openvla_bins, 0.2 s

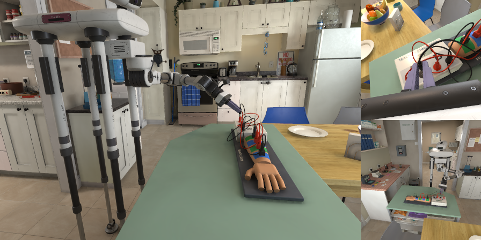R 294 -52 1055, 75 64 -19, -44 26 -86, 10. Base. Camera 392, -3 -96 -27

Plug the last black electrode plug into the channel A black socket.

132 142 135 125 128 123 0 128 128 128
